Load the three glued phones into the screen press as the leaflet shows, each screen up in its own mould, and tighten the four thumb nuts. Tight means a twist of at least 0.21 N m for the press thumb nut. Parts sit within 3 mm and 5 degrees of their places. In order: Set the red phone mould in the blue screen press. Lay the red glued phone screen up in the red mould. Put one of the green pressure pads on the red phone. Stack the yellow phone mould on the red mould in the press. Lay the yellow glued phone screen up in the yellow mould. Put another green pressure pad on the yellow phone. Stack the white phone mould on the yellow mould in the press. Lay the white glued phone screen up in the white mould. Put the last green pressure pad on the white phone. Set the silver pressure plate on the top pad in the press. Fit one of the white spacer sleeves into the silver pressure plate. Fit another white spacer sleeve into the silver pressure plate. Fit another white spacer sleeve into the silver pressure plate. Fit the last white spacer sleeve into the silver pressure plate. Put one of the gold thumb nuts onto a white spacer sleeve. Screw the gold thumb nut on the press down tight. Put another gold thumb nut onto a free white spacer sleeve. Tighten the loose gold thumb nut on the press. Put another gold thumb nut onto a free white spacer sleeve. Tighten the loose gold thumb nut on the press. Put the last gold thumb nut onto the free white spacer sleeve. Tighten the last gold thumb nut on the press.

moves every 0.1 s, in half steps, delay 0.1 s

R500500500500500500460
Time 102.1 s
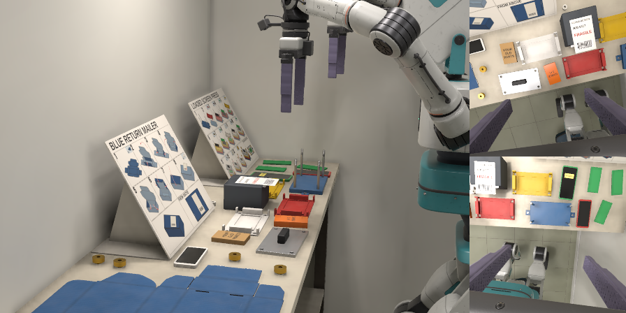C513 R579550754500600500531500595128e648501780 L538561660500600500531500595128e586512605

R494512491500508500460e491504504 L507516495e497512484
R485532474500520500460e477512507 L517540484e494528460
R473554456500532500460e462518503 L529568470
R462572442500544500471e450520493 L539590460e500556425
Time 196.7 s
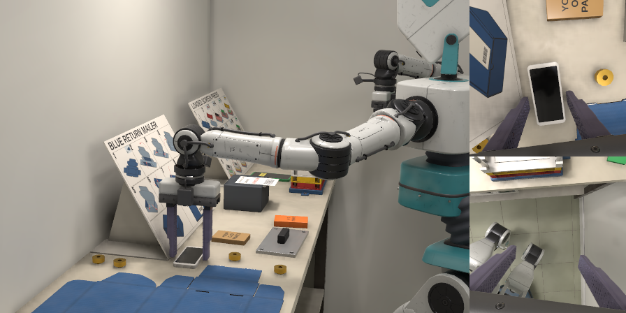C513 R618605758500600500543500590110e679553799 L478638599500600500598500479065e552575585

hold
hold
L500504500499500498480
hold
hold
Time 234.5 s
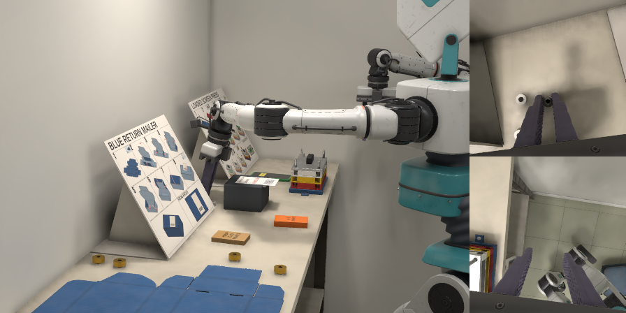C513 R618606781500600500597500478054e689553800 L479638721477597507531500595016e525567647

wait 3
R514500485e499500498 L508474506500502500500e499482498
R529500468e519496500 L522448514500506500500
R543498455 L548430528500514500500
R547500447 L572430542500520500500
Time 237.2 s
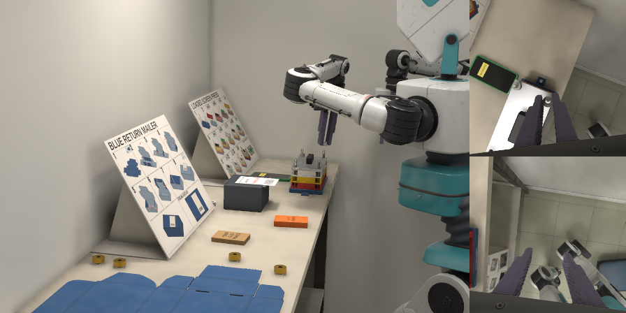C513 R629606768500600500597500478054e696553800 L576608777493597524596500529016e546551695

hold
hold
L498502501
L498506501
L498510501
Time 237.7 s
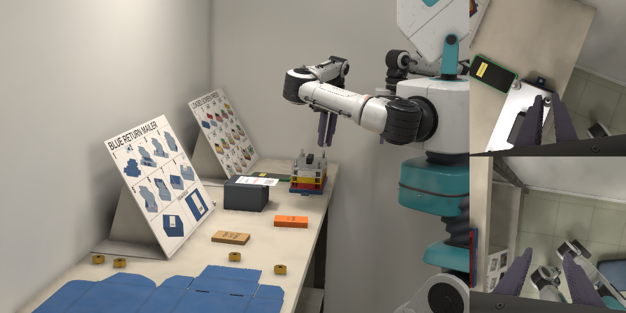C513 R629606768500600500597500478054e696553800 L576609777493597524596500529016e546552695

L500514500
L500516500
L500520500
L500526500
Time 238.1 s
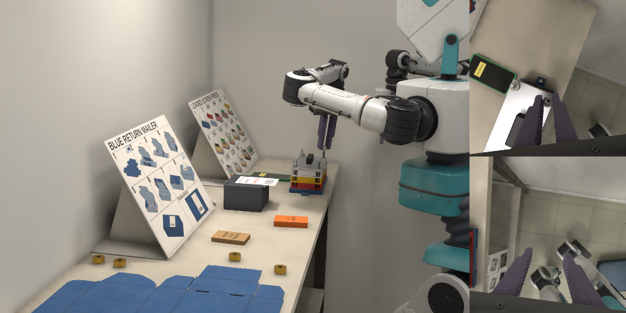C513 R629606768500600500597500477054e696553800 L576612777493597524596500529016e546553695

L500530500
L500524500
L500514500
L500512500
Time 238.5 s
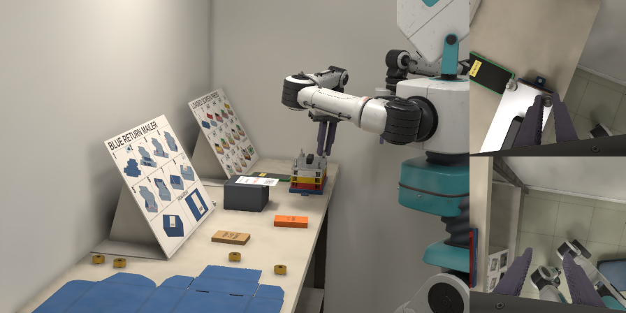C513 R629605768500600500597500477054e696553800 L576617777493597524596500529017e545556695

hold
hold
L501504497
L503498497
L503496497
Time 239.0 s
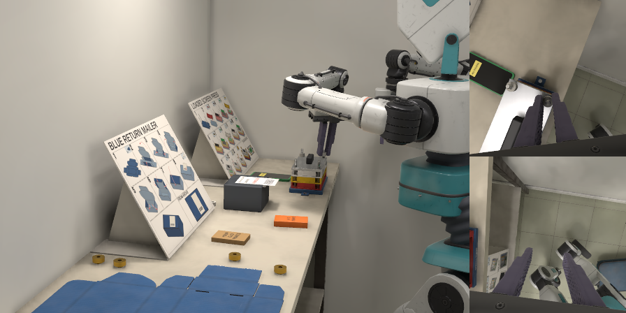C513 R629606768500600500597500478054e696553800 L576617777493597524596500529017e545556695

hold
L501502497
L499508498
L499512498
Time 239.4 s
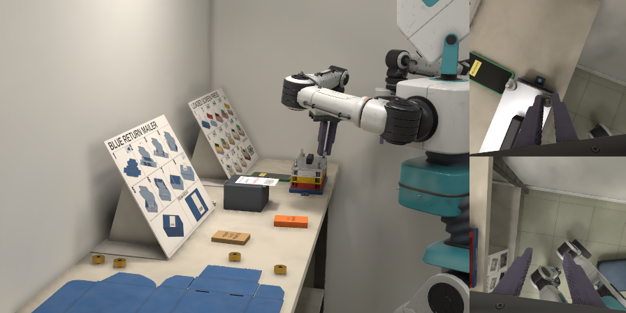C513 R629606768500600500597500477054e696553800 L576617777493597524596500529017e545556695

L499512498
hold
hold
L499500498
L499490498
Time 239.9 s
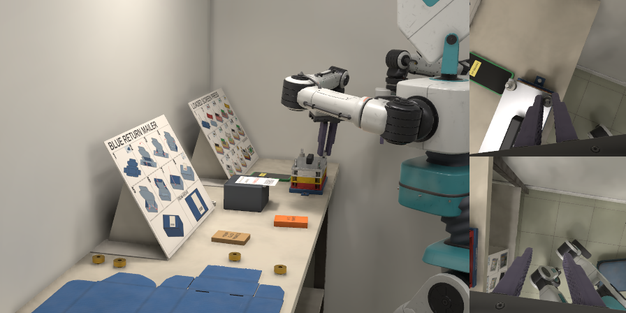C513 R629606768500600500597500478054e696553800 L576617777493597525596500529017e545556695

L499478498
L502470499
L502472499
L502474499
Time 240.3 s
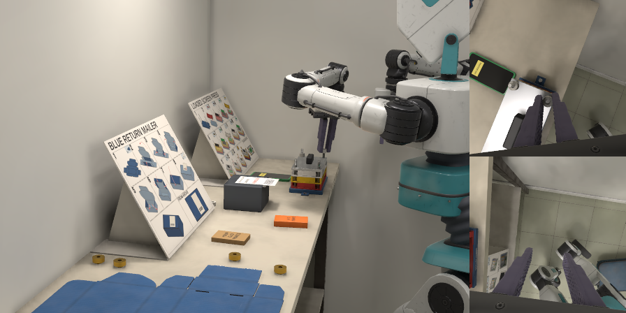C513 R629606768500600500597500477054e696553800 L576613777493597524596500529017e545554695

L500484500
hold
hold
hold
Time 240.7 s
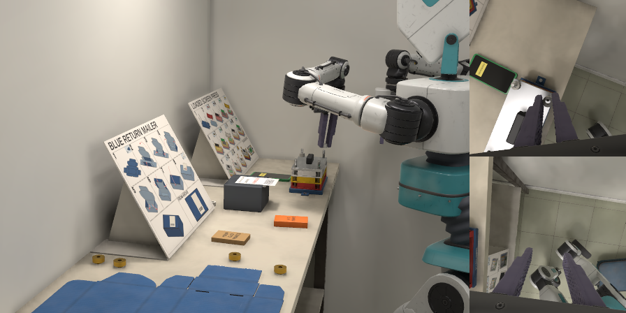C513 R629606768500600500597500478054e696553800 L576610777493597524596500529016e546553695

L500502500
L498504501
L498510501e499498498
L498514501
L500516500
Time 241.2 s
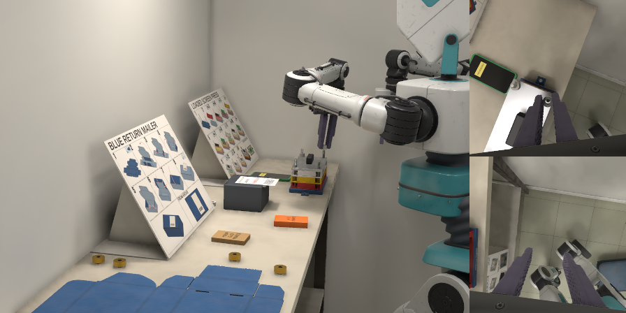C513 R629606768500600500597500477054e696553800 L576611777493597524596500529016e546553695

L500520500
L500524500
L500526500
L500520500
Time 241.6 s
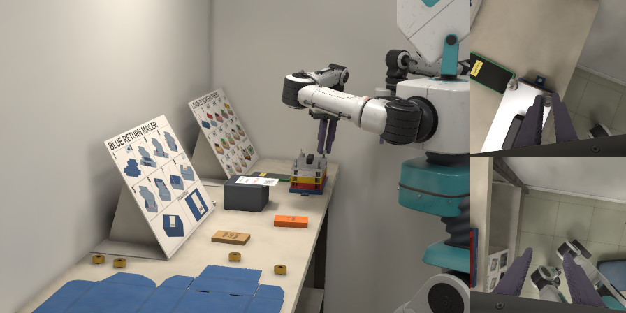C513 R629606768500600500597500477054e696553800 L576616777493597524596500529016e545555695

L500514500
hold
hold
L500500500
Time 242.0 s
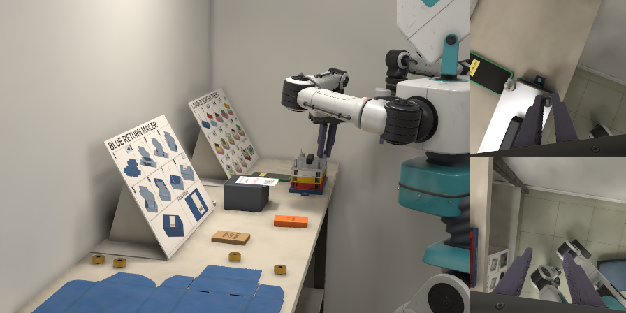C513 R629606768500600500597500478054e696553800 L576618777493597524596500529016e545557695

hold
L500500500500500500510
hold
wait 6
L500470500
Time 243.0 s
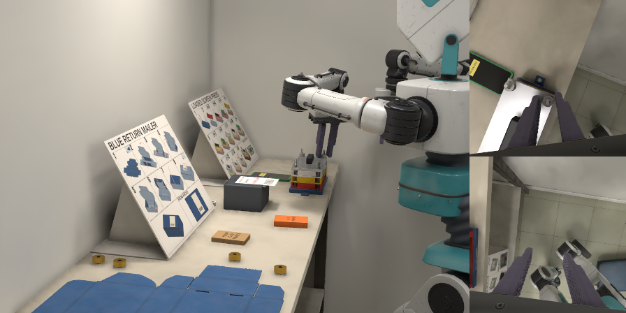C513 R629606768500600500597500478054e696553800 L576618777493597524596500529026e545557695

L497438499
L490410491500502500500
L476404479497504499500e498448482
L443438454495510498500
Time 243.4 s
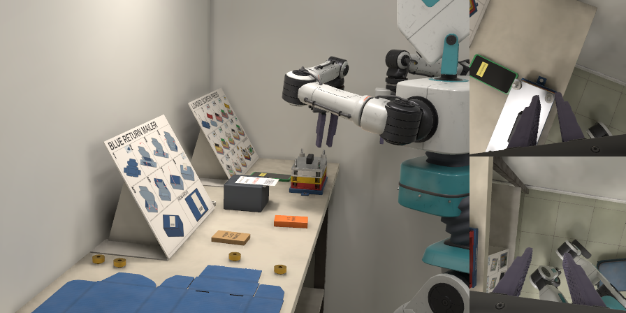C513 R629606768500600500597500478054e696553800 L575607776493597524596500529026e545551694

L416482430493518498500
L401508418491520499500
L400510416491520499500
L403510418491520499500e459516419
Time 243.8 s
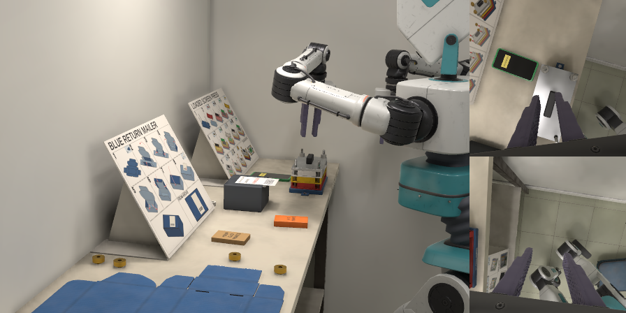C513 R629606768500600500597500478054e696553800 L559599763496598520598500518026e536549681

L400510416491520499500e467510418
L400512416489520500500
L400512416490520501500
L401514418492520501500
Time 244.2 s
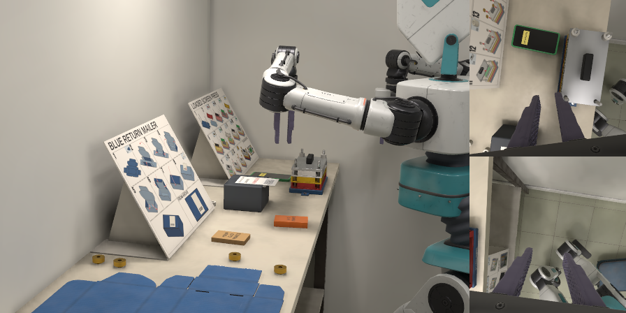C513 R629606768500600500597500478054e696553800 L540601747500599515600499505026e528553663

L400516416492520501500
L400518416490520501500e493506445
L401518418491520503500
L399516419492520503500
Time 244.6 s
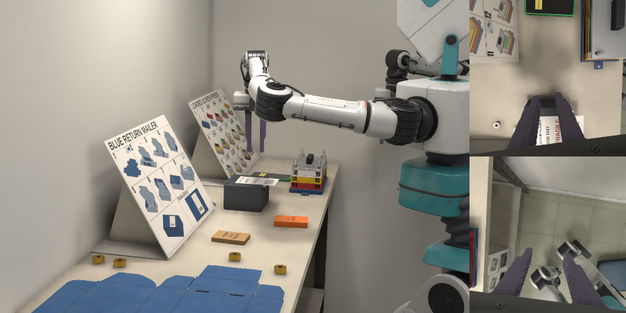C513 R629606768500600500597500478054e696553800 L518604729502600509599499490026e526556649

L401518418491520503500
L407526423491518503500
L417540432492516503500
L447562457497510503500e499518479
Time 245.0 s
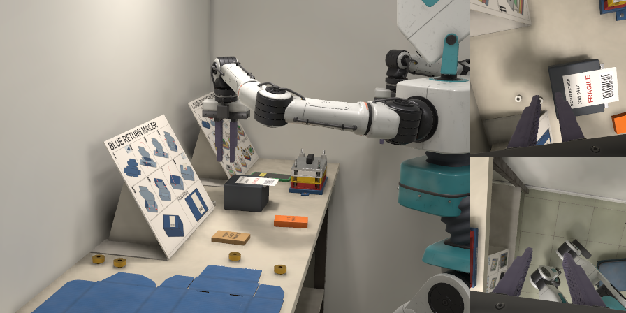C513 R629606768500600500597500477054e696553800 L496608712501600503597499475026e525558642

L479578482499504503500e498520488
L497572497
L501556502
L501530502
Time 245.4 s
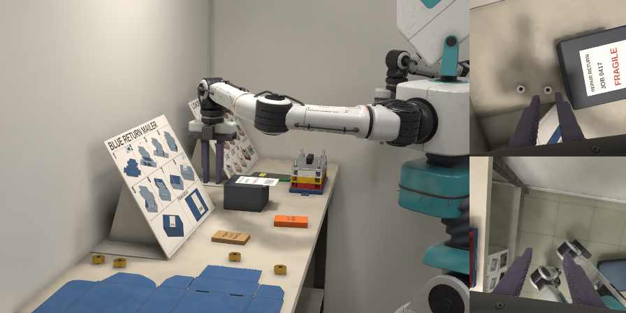C513 R629606768500600500597500477054e696554800 L487623704501600500595499469026e525563639

hold
hold
hold
L500512500
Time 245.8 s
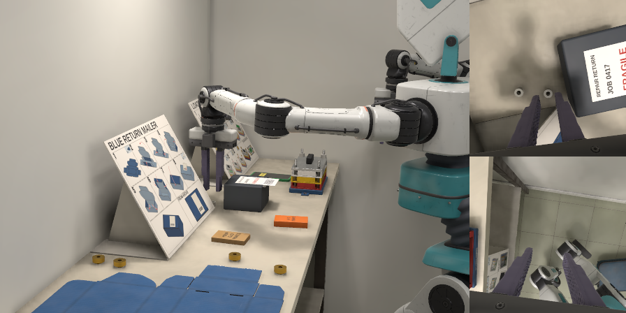C513 R629606768500600500597500478054e696553800 L487628704500600500595500469026e525565639

L500526500500502500500
L500540500
L500544500
L500536500
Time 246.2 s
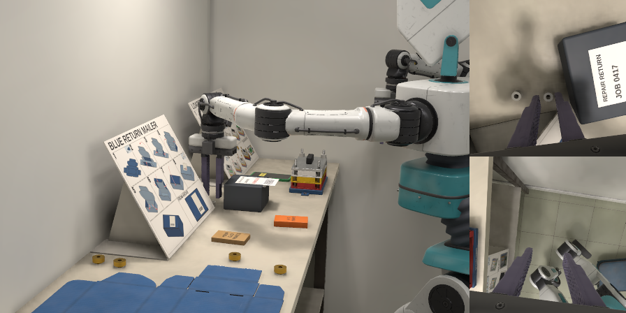C513 R629606768500600500597500478054e696553800 L487634704500600500595500468026e525566639

L501524502
L501512502
L500506500
hold
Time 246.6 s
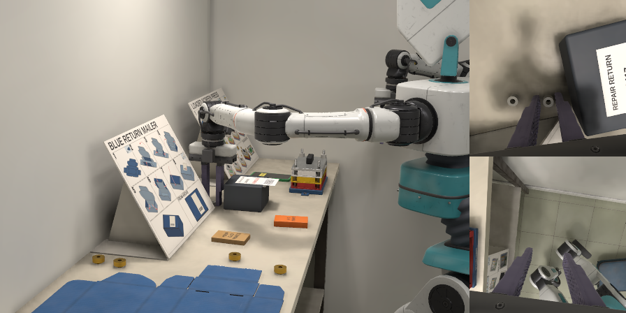C513 R629606768500600500597500478054e696553800 L487639704500600500595500468026e525569639

hold
L500500500500500500487
hold
hold
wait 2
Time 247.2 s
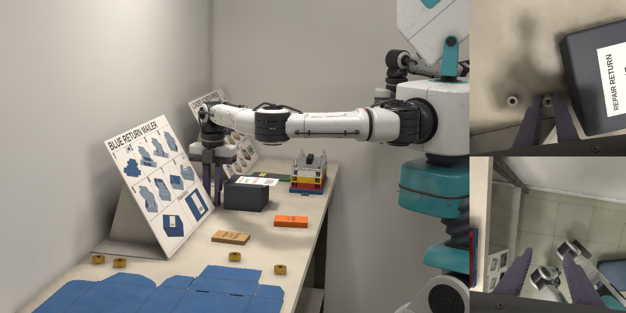C513 R629606768500600500597500478054e696553800 L487639704500600500595500468019e525569639

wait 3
L500470500
L500434500
L500400500e501462502
L510384503e501452508
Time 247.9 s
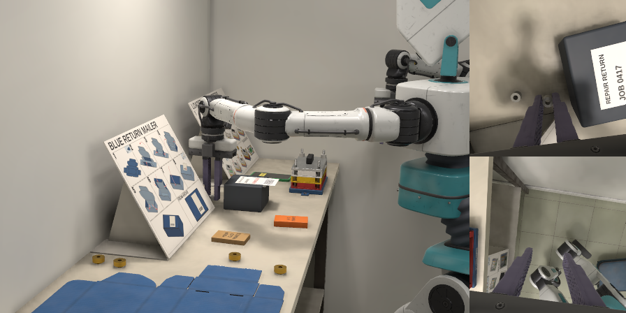C513 R629606768500600500597500478054e696553800 L487635704500600500595500468017e525567639

L543402519500498500500
L580434535
L604462548497496499500
L617482554
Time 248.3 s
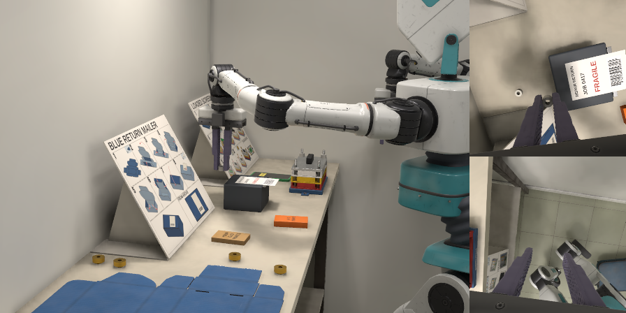C513 R629606768500600500597500477054e696553800 L496612708499600501595501469017e525559639

L621492555499496498500e501488532
L623494554501494497500e502486535
L623492554e503488545
L624492556499496498500
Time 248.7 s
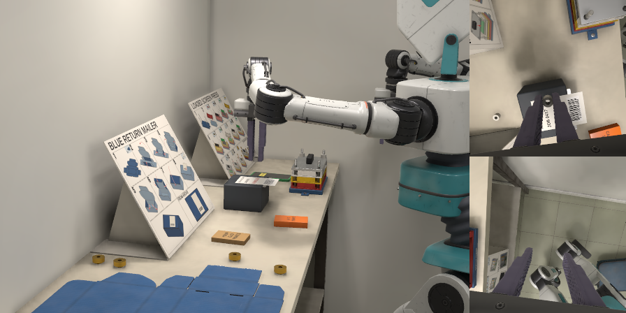C513 R629606768500600500597500477054e696553800 L522609719499600500596501473017e525557646

L624492556499496498500
L621492555501496497500
L618494552501496497500e520482576
L611496550502496499500
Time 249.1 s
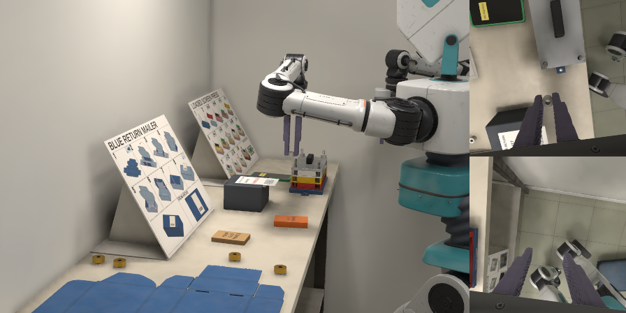C513 R629606768500600500597500477054e696553800 L548607731500600500597500475017e528554661

L584502538
L551510524499498498500
L523516511
L505516502
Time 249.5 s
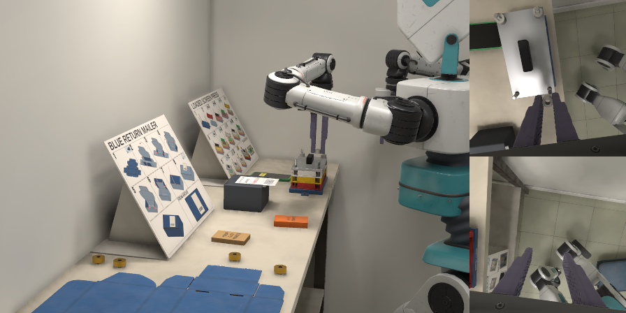C513 R629606768500600500597500477054e696553800 L567607739500600500597500478017e532552674

L499510498502500499500
L497506499
L500502500
hold
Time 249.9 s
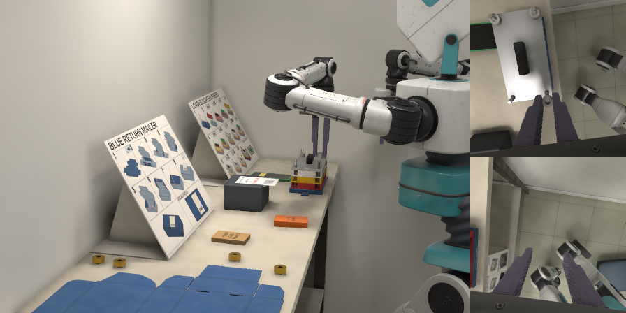C513 R629606768500600500597500478054e696553800 L568610739500600500598500478017e532553674

hold
L498502501
L498504501
L498510501
L500514500
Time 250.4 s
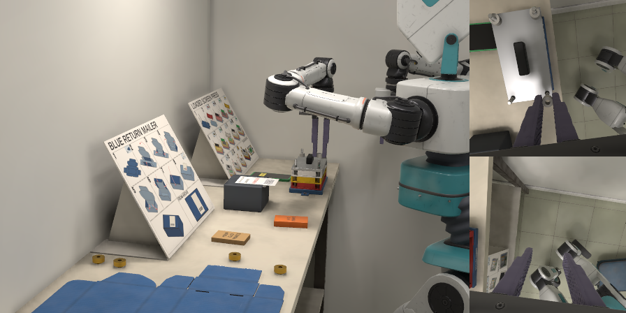C513 R629606768500600500597500478054e696553800 L567610739500600500598500478017e532554674

L500516500
L500518500
L500526500
L500530500
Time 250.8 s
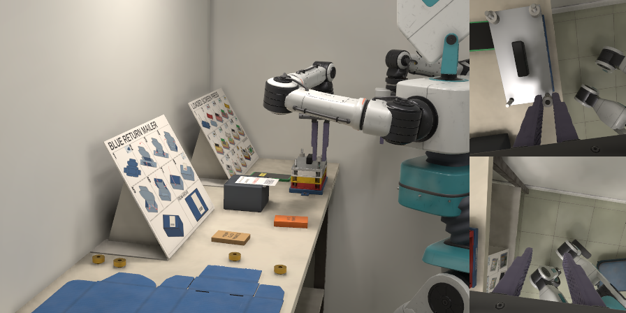C513 R629606768500600500597500477054e696553800 L567613740500600500598500478017e532555674

L500524500
L500514500
L500506500
hold
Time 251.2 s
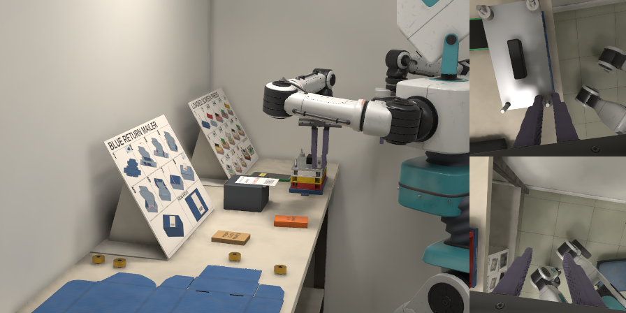C513 R629606768500600500597500477054e696553800 L567619740500600500598500478017e531558674

hold
hold
L500500500500500500510
L500500500500500500509
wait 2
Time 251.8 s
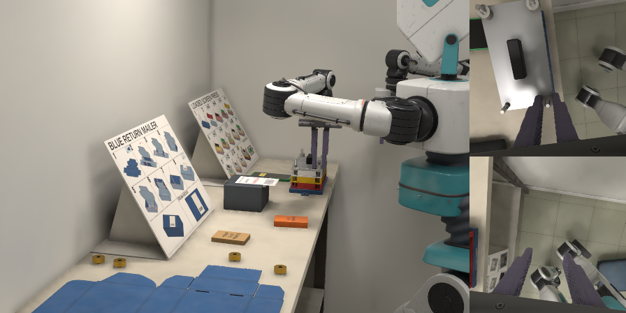C513 R629606768500600500597500477054e696553800 L567619740500600500598500478017e531558674

hold
hold
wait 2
L500468500
L493438498500496500500e506462498
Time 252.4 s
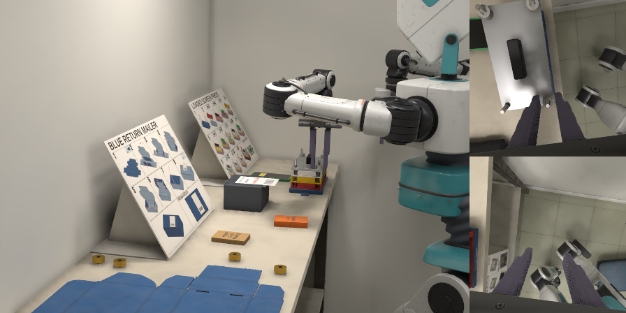C513 R629606768500600500597500478054e696553800 L567619739500600500598500478026e531558674

L465432491503478501500
L429444479504456501504
L398474470508438499500
L382502466509426501500
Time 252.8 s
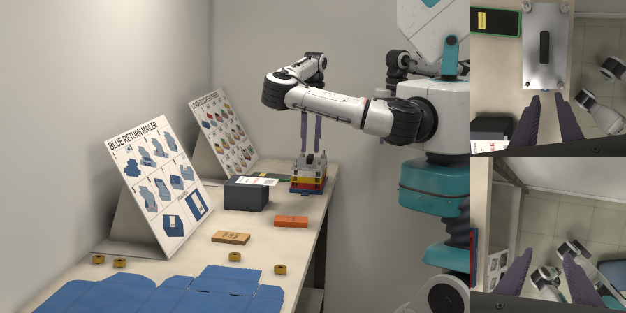C513 R629606768500600500597500478054e696553800 L557605737500600503600500500026e530552668

L377518463509422501500
L375518464510424503500e487512428
L372518462508424506500e493508437
L372518462507424508500e496508453
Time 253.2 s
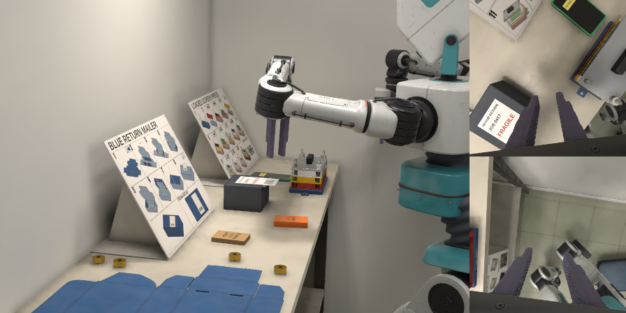C513 R629605768500600500597500478054e696553800 L530608729495600509583499555030e526555651

L374518462505424509500e498508465
L373518460503424509500
L373524460503424509500
L375536459504424511500
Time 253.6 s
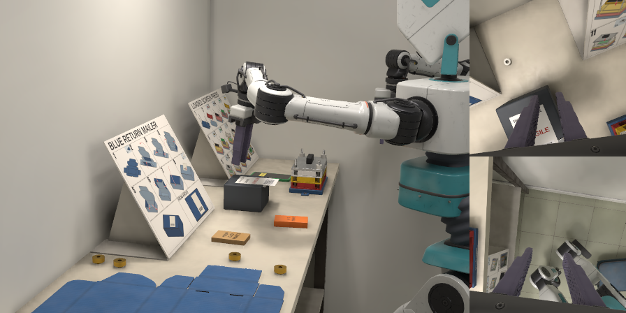C513 R629606768500600500597500477054e696553800 L502612720485599507539500592030e525557643

L385550462502430512500
L397558466500438511500e498516524
L423552474498452507500
L450538484500468506500
